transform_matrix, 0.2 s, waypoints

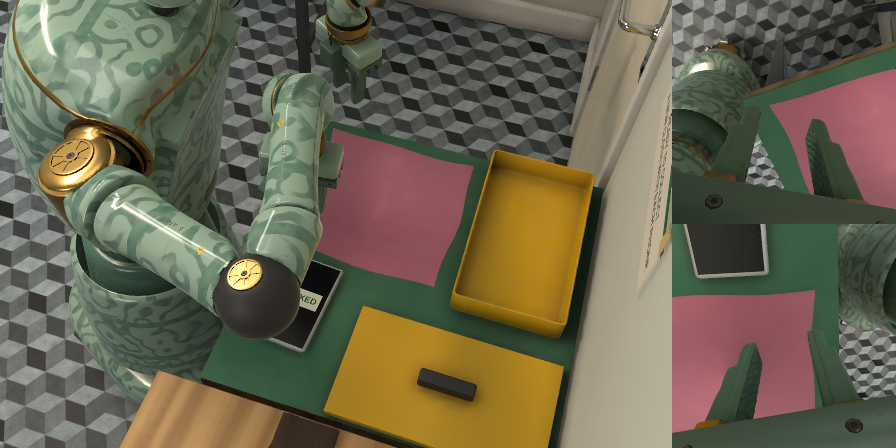R 365 -90 86, 0 -1 -100, -100 -4 0, 37. L 372 147 96, 1 1 -100, 80 -60 0, 37. Camera 602 -764 1041, -15 55 -82, 97 26 0
right matrix: 0.041 -0.999 0.001 0.365 -0.999 -0.041 -0.005 -0.090 0.006 -0.001 -1.000 0.086; gripper: 0.037
left matrix: 0.598 0.801 0.008 0.372 0.801 -0.598 0.013 0.147 0.015 -0.001 -1.000 0.096; gripper: 0.037

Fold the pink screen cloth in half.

right matrix: -0.202 -0.979 -0.002 0.353 -0.979 0.202 0.003 -0.092 -0.003 0.003 -1.000 0.075
left matrix: 0.473 0.881 0.017 0.368 0.881 -0.473 0.009 0.129 0.016 0.011 -1.000 0.084
